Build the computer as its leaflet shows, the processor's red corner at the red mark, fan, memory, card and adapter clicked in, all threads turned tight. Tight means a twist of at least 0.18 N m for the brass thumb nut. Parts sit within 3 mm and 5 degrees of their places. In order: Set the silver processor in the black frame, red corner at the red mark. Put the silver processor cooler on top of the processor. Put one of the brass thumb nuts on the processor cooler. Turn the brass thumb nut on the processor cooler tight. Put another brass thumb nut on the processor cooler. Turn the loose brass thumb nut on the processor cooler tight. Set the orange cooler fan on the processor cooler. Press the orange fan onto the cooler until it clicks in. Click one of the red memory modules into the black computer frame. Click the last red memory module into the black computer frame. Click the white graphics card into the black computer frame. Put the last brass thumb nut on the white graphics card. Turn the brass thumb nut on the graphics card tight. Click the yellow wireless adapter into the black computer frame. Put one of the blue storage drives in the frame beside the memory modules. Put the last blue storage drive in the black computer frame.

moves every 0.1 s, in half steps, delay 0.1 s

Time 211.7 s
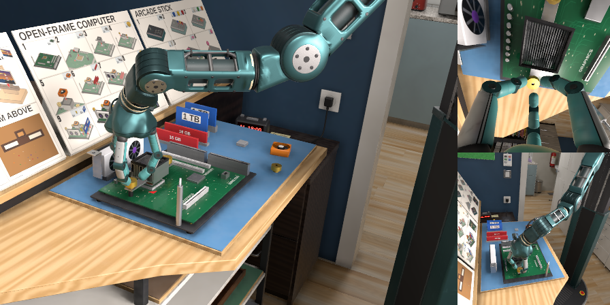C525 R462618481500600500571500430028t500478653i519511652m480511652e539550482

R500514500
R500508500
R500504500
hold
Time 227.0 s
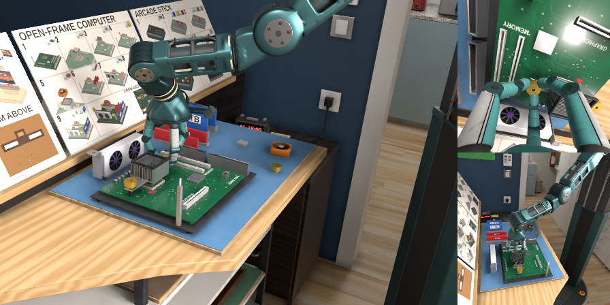C525 R477621511500600500439500421017t500484650i513508651m484510652e529542495

hold
Rt500522487i471484477m533482476
Rt500508496i489494494m513493494
Rt500499500i501500500m500500501
Rt500499500m499500500
Rt500499500i501501500m499501500
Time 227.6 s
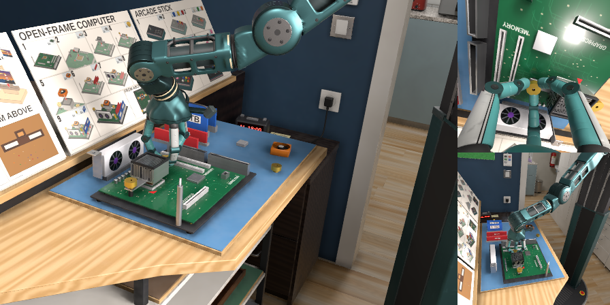C525 R477621511500600500439500421019t500483651i515509652m483510653e528542495

hold
Rt500500499
hold
Ri498499498
hold
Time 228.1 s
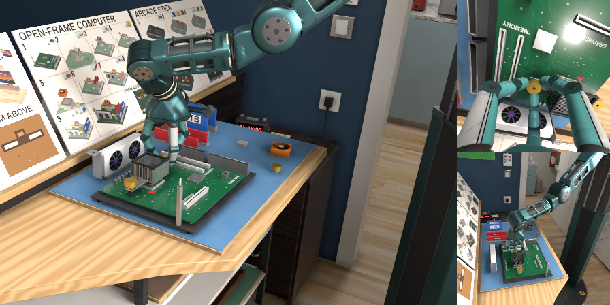C525 R477621511500600500438500422023t500481651i517510652m482511653e528541495

Ri497498498
R500496500
R500492500
R500480500
R500470500i496498499
R500478500t500501500i498499499
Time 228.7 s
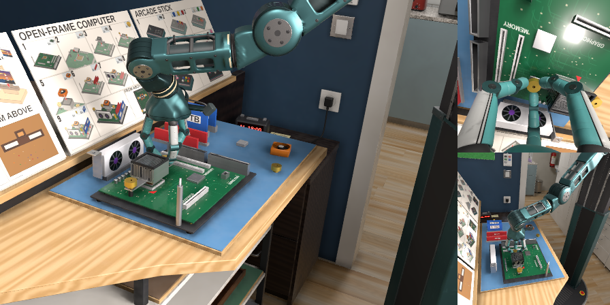C525 R476618511500600500438500421022t500481650i515509651m482511653e530543495

Rt500499501i503501501m499501499
Rt500498502i504502502
R500500500t500497502i504503502
R502498501t500495501i505503501m497502500
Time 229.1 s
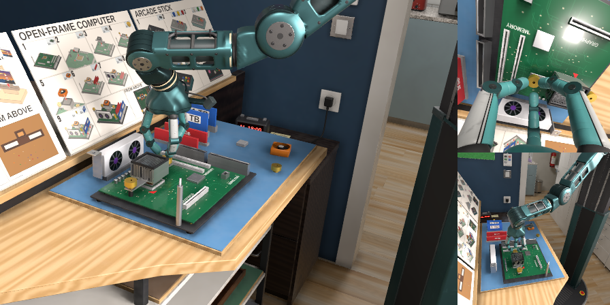C525 R477616511500600500438500421023t500480651i516509651m481511652e530543495

R505494507500500504500t500490500i509505500m493504500
R515490515501498510500t500486500i513507500m488507500
R533488527505498516500t500483500i515509500m485508500
R550490539505500523500t500487500i512507500
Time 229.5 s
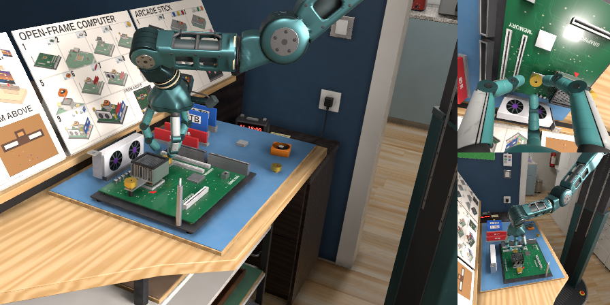C525 R478615512497600500439498421041t500471652i525514652m475514652e534547495

R571490550508500527500
R587490557509502530500
R596490562512504527500
R596492562514506521500
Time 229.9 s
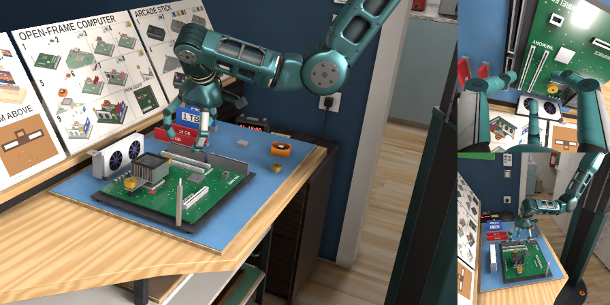C525 R491612522478597506439491421067t500458652i536521652m464521652e558562497

R593496560514508512500
R591500559513510505500
R590504561510508494500
R589508563505508487500
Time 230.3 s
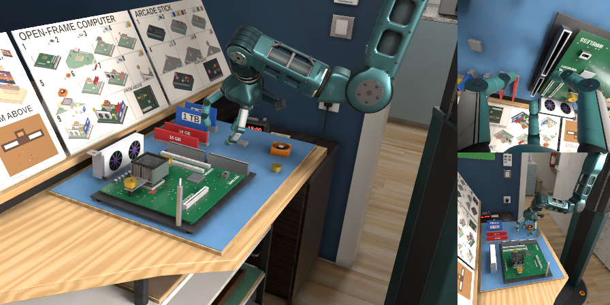C525 R511611535468593516436491423067t500458652i536521652m464521652e580568496

R587512562499508481500
R587514562493506476500
R584520562486506472500
R580526562482504474500
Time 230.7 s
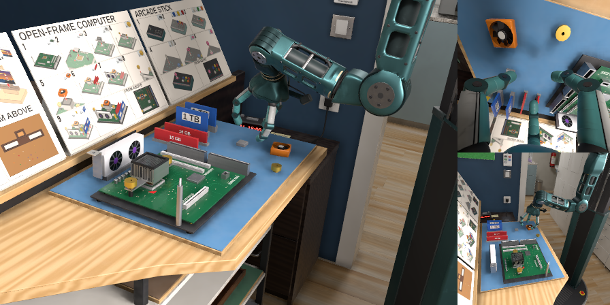C525 R530613549481597516432499427067t500458652i536521652m464521652e586568495

R567532553482504479500
R551534540485502482500
R532532525489502487500
R518526512492500493500
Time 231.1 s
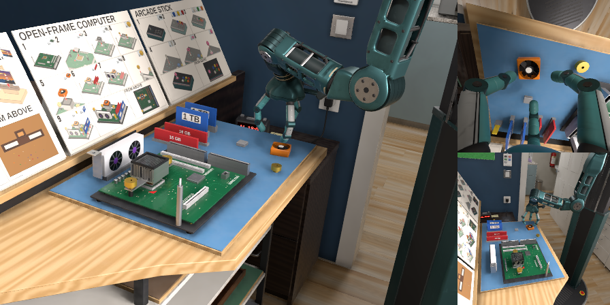C525 R545620559497600503430500428067t500458652i536521652m464521652e583568500

R507516504497500496500
R502508501
hold
hold
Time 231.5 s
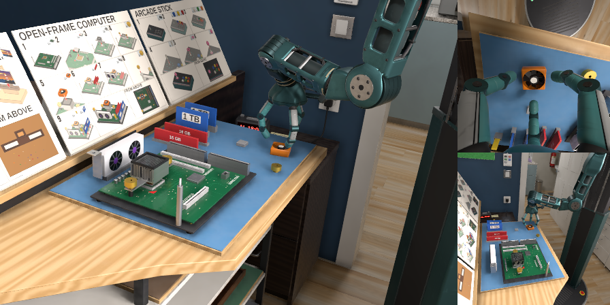C525 R548624561500600500430500428067t500458652i536521652m464521652e582568502

hold
R500510500
R500520500
R500526500
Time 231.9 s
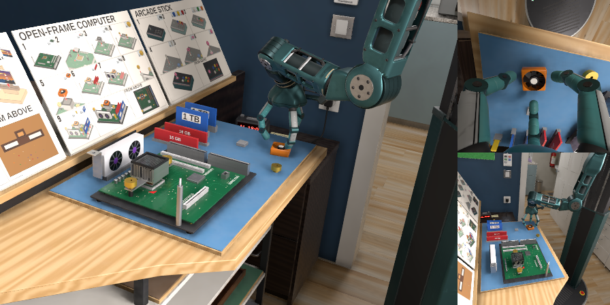C525 R548626561500600500430500429067t500458652i536521652m464521652e582568502

R500526500
R500522500
R500516500
hold
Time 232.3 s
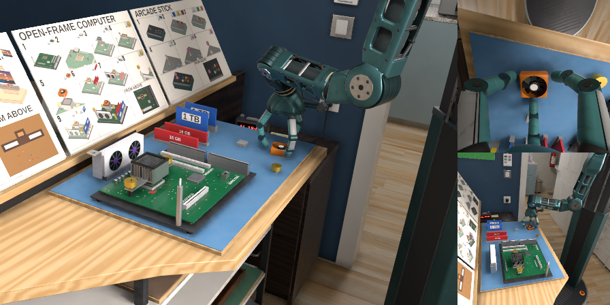C525 R548631561500600500430500429067t500458652i536521652m464521652e582568502

hold
hold
Rt500505500i496497500m504498500
Rt500511500i491495500m509495500
Rt500512500i490494500m510494500
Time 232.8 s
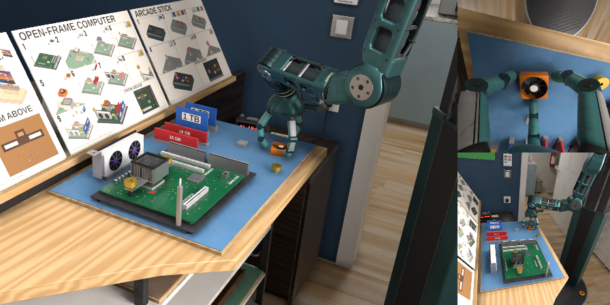C525 R548631561500600500430500429066t500458652i536521652m464521652e582568502

Rt500501500i499499500m501499500
Rt500503498i494496498m504498498
Rt500509496i487492495m509495496
Rt500513496i483490494m514492495
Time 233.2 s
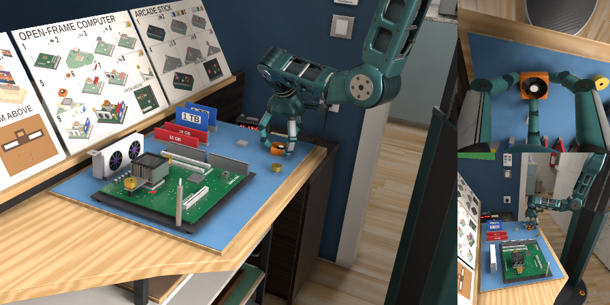C525 R548631561500600500430500429054t500464652i532518652m471517651e582568502

Rm512493496
Ri485491495
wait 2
R498488499500498500500
R496472498502498501500
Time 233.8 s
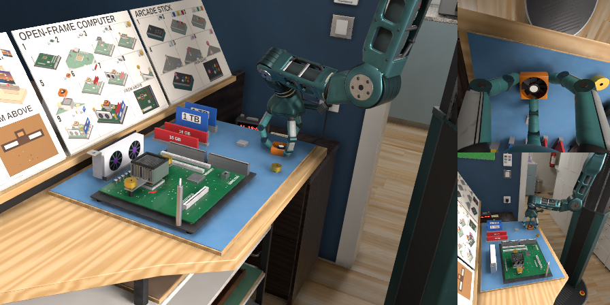C525 R548631561500600500430500428051t500465652i531518652m473516651e582568502

R490456490504494505500
R481446480508488507500
R467442468513480509500
R454444459517474511500
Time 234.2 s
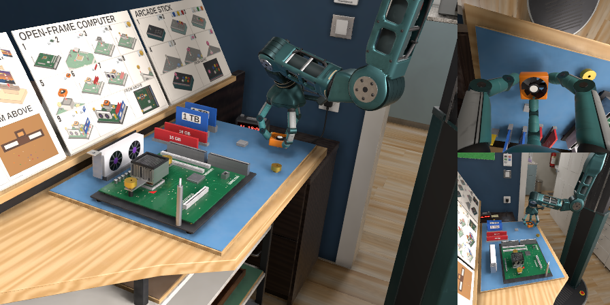C525 R544621558496600505435501424051t500465652i531518652m473516651e585568498

R446454450517472514500
R442462448516470516500
R439470448514470517500
R438474447512468516500
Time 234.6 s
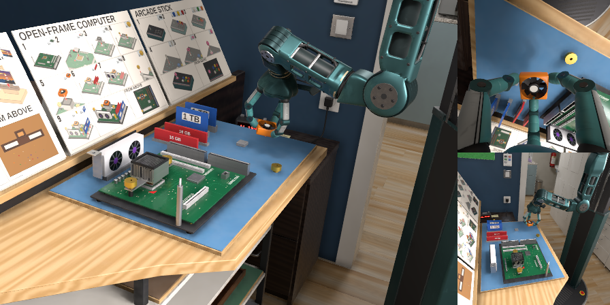C525 R532611548484597516452506412051t500465652i531518652m473516651e591568493

R436478447511468513500i485490495m510494497
R433480443509468512500i485490495
R430482441506466510500i485490495
R428484440503464506500i485490494
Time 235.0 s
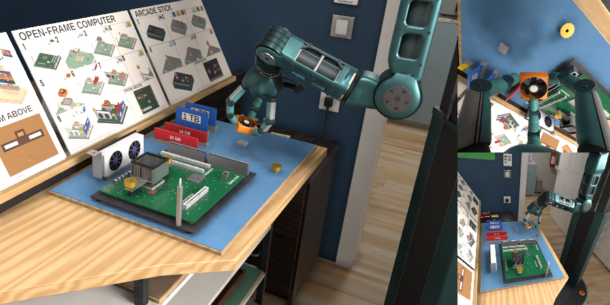C525 R518606536472594518473510404051t500465652i531518652m473516651e592568493

R425488438504462502500i485490494
R425490438501464498500i485490494
R424492440499464493500i486490494
R425496441500466488500i486490494
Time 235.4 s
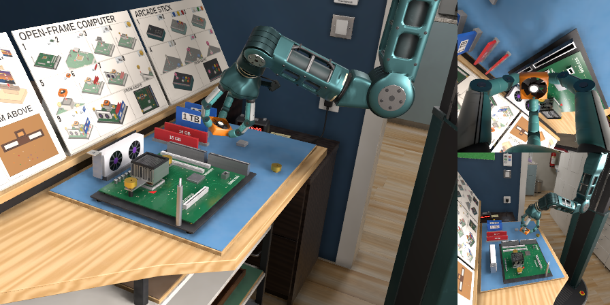C525 R502604523468594512499512401051t500465652i531518652m473516651e582568493

R429498443499466486500i486490494
R432500445500468484500i486490495
R434502446499468481500i486490495
R435504448500470479500i486490495
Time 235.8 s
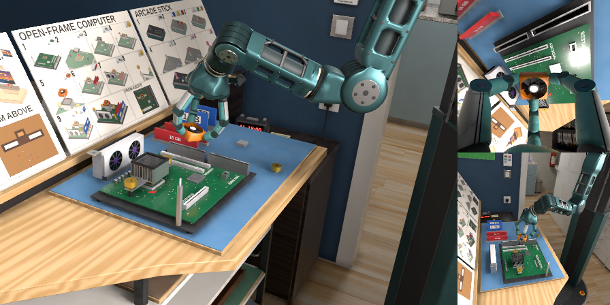C525 R489604512475597506522511403051t500465652i531518651m473516651e571566493

R438506450498470478500i486489495
R441510454498472478500i486489495
R449512460499478481500i486489495
R461514467499482486500i486489495m510493496
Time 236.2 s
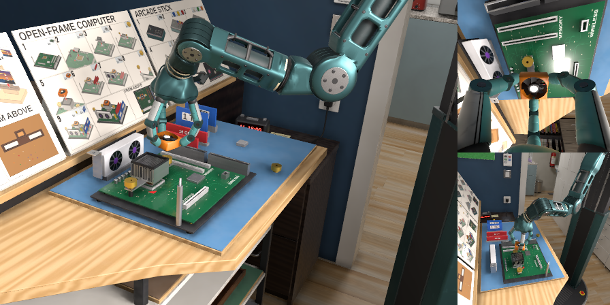C525 R476605502491600501544505410051t500465652i531518652m473516651e554560490

R473514478499486490500i486489495
R484514487499490493500i486489495
R492510493i486489495
R496506498i486489495
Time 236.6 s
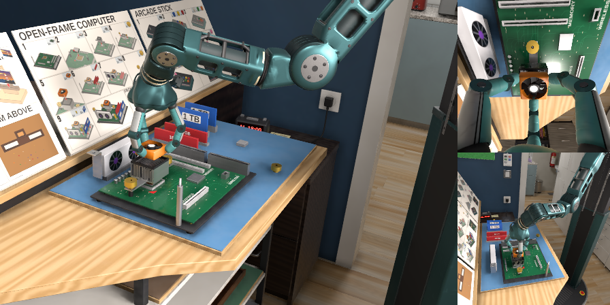C525 R470609496500600501554501416051t500465652i531518652m473516651e545555488

Ri486489495
R500502500i486489495
Ri486489495
Ri486489495
Ri486489495
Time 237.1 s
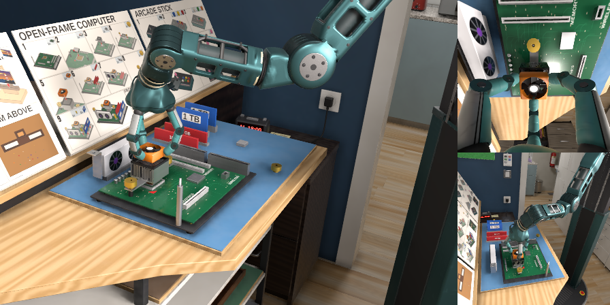C525 R469610496500600500554501416051t500465652i531518652m473516651e544555488

R503500499500498500500i486489495m510493497
R503502499502498501500i486488495m510493497
R501504498i486488495m510493497
Ri486488495m510493496
R500504500i487488495m510493496
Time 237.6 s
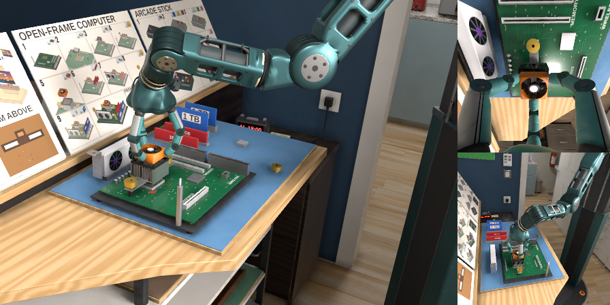C525 R470610496499600501555501416051t500465652i531518652m473516651e545555488

R500508500i487488495m510493496
R500510500i487488495m510493496
R500508500i487488495m510493496
R500504500i487488495m510493496
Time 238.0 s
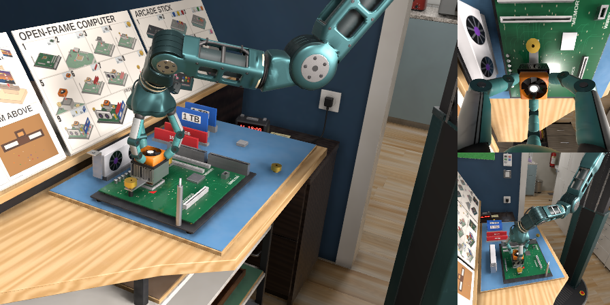C525 R469612496499600501555501416051t500465652i531518652m473516651e545555488

Ri487488494m509493496
Ri487488494m509493496
Ri487488494m509493496
Ri487488495m509493496
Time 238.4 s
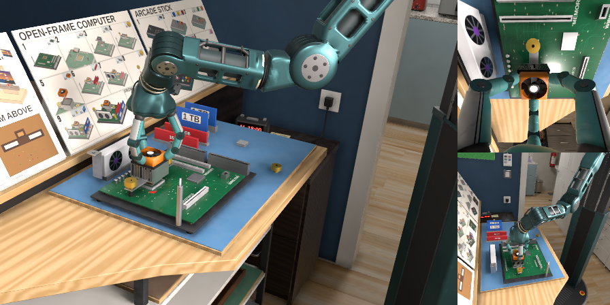C525 R469612496499600501555501416052t500464652i531518652m473516651e545555488

Rt500509498i490491497m507495498
Rt500503499i497497499m502498499
Rt500499500i501500500m499500500
Rt500499500m499501500
Rt500498500i501501500m498501500
Rt500498500i502501500m498501500
Rt500498500
hold
Rm497502500
R500494500m496502501
R500486500t500499500m496502501
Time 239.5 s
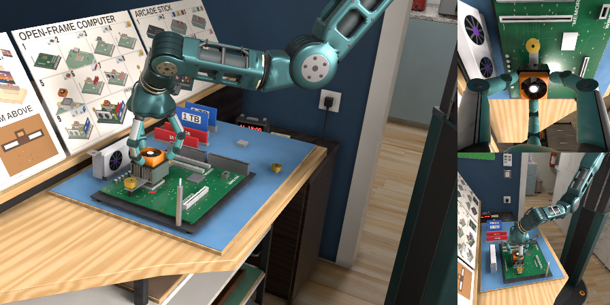C525 R469612496499600501555501416059t500461652i534520652m470518651e545555488

R500478500i501500501
R500476500
R500484500
R500494500
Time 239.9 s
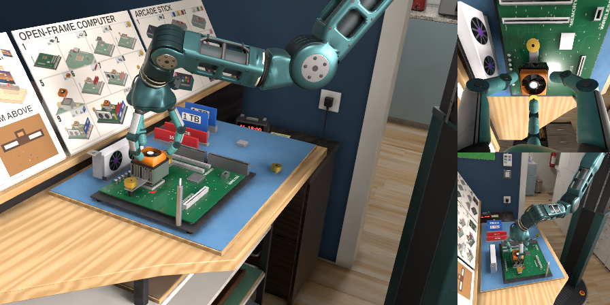C525 R469608496499600501555502416063t500460652i535520652m466520652e545555488

hold
hold
Rt500505500i495497500m504498500
Rt500510500i490494500m509495500
Rt500511500i489494500m510494500
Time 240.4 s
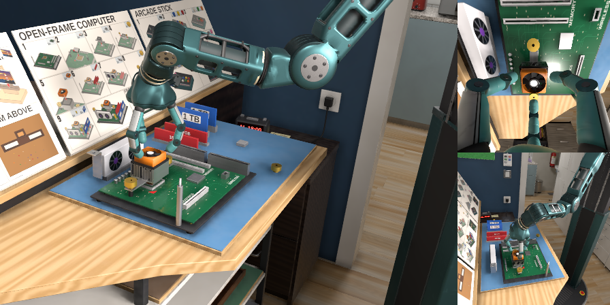C525 R469608496499600501555501416059t500462652i533519653m467519652e545555488

Rt500511500i489494500m510494500
Rt500502500i496498499m503499500
Rt500510497i486492494m513493495
Rt500503500i497498500m503498500
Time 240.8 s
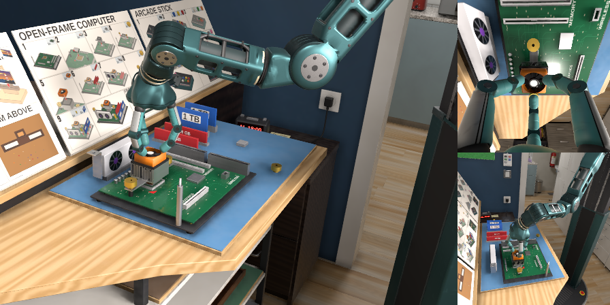C525 R469608496499600501555501416036t500473652i522513652m477513652e545555488

Rt500503501
Rt500498501i503502502m498501502
Rt500510496i487493494m512493494
R500502500t500501500i501500500m500500501
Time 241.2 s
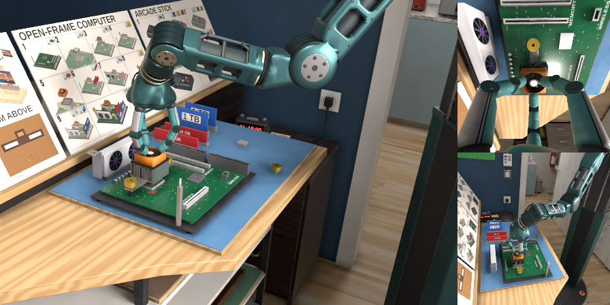C525 R469608496499600501555501416028t500476652i519511652m481511652e545555488

R500508500t500505499i494496498m506497498
R500516500t500496502i507504503m494504503
R500526500i505503502
R501528498t500496502
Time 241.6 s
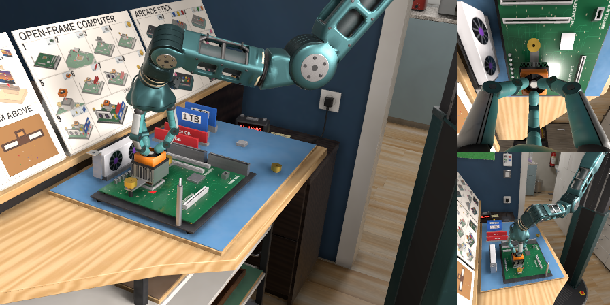C525 R469609496499600501555502416017t500481651i514508650m486508650e545555488

Ri507504503m494504503
R501514498t500495503i508504504m493504504
R501494498t500494503i509505504m492505504
R502486501t500493503i509505504m491505504
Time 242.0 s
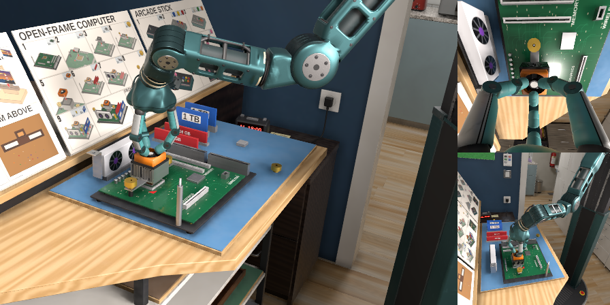C525 R469609496498600501555502416021t500480651i516509651m484509651e545555488

R500488500t500497502m493504503
Rt500501500i499500500m501500500
R503496499t500503499i497498499m503498499
Rm504498498
